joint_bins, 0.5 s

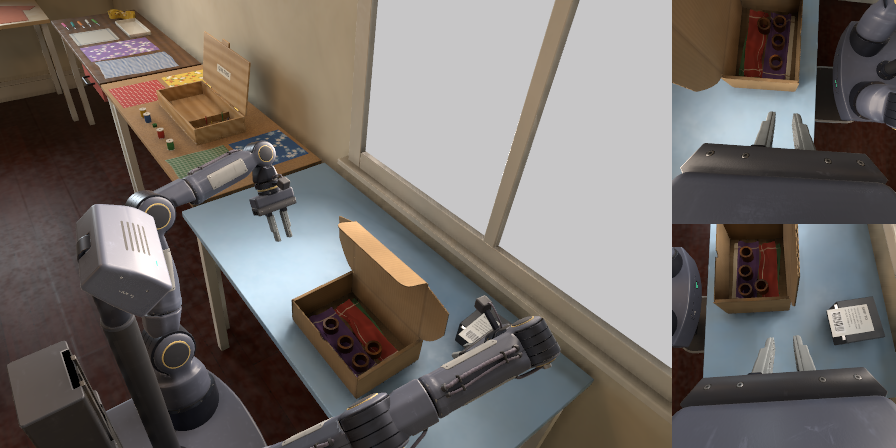R joints 14 36 14 35 6 106 -94, 563 -282 210, 6 56 -83, 100 1 7, 26. L joints 5 11 -1 71 10 100 -96, 430 257 221, -1 -50 -87, -100 2 0, 24. Torso joints 303. Base. Camera -51 -619 1070, 47 62 -63, 81 -58 3

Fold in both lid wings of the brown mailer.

126 130 128 121 128 133 130 60 127 128 129 124 128 131 130 55 101 128 128 128
